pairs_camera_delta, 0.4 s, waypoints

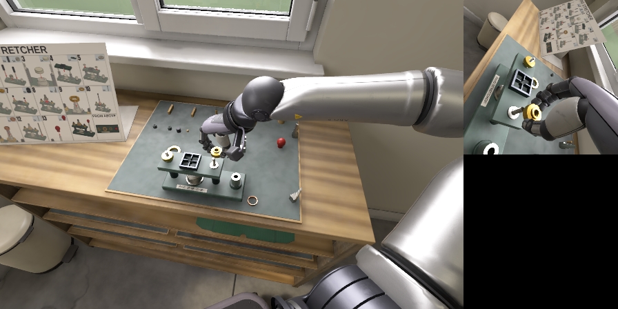R -36 -10 508, 1 63 78, -84 -42 34, 21, tips 13 22 105, 20 56 105, 5 56 105, -9 36 47. Base. Head -20 51. Camera 1349, 0 -63 -78

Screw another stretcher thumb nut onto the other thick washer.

position x=-7 y=+8 z=-4 rotation rx=+0.1 ry=-2.0 rz=-2.2 grip=-15 thumb thumb_x=+1 thumb_y=+10 thumb_z=-2 index index_x=-1 index_y=-5 index_z=-1 middle middle_x=+0 middle_y=-5 middle_z=-1 ring ring_x=+0 ring_y=+0 ring_z=+0 | base forward=+0 left=+0 turn_left=+0.0
